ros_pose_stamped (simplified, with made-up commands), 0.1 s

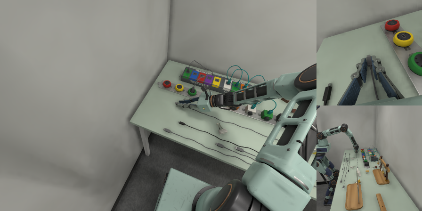R 516 226 24, 3 82 -57, 100 -3 0, 15. Base. Camera -13 163 725, 53 22 -82, 38 -92 0
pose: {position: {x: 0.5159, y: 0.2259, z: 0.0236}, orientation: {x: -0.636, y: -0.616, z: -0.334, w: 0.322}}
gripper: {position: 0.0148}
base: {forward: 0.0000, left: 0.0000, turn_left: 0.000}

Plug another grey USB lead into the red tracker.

pose: {position: {x: 0.5159, y: 0.2259, z: 0.0276}, orientation: {x: -0.636, y: -0.618, z: -0.329, w: 0.325}}
gripper: {position: 0.0000}
base: {forward: 0.0000, left: -0.0001, turn_left: 0.000}
